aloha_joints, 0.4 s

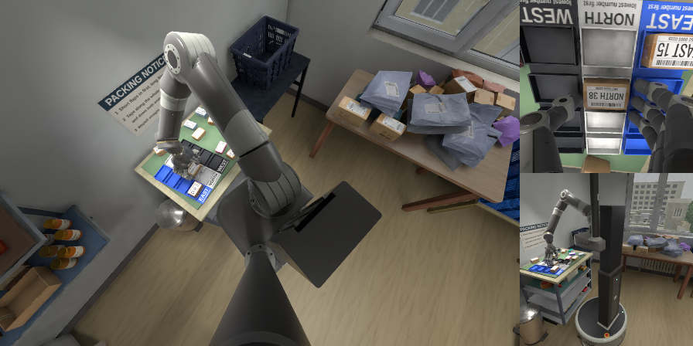R joints 8 61 31 107 -71 35 -54, 532 154 74, 0 0 -100, -37 93 1, 84, tips 0 -55 176, 30 52 178, 0 53 178, -30 52 178. Torso joints 917. Base. Camera -18 120 983, 27 -24 -93, -66 -75 0
[0.142, 1.073, 0.537, 1.871, -1.239, 0.613, -0.949, 0.55, 0.000, -0.055, 0.176, 0.030, 0.052, 0.178, 0.000, 0.053, 0.178, -0.030, 0.052, 0.178, 0.917, 0.000, 0.000, 0.000]

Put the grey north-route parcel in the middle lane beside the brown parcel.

[0.157, 1.042, 0.557, 1.888, -1.220, 0.633, -0.973, 0.56, 0.000, -0.055, 0.176, 0.030, 0.053, 0.178, 0.000, 0.053, 0.178, -0.030, 0.052, 0.178, 0.917, 0.000, 0.000, 0.000]
